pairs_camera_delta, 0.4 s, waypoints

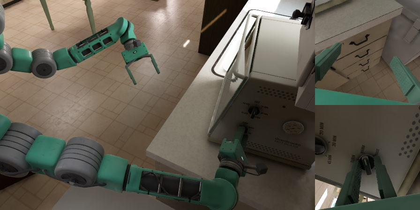R 282 85 786, 46 -64 61, 44 76 47, 26. L -50 -127 1063, 44 90 -7, -90 43 -8, 104. Base. Camera 752, -1 -69 -72

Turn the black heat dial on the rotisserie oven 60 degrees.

R: position x=-4 y=+6 z=-6 rotation rx=-0.1 ry=+0.5 rz=+0.5 grip=+40 | L: position x=+0 y=+0 z=+0 | base forward=+0 left=+0 turn_left=+0.0
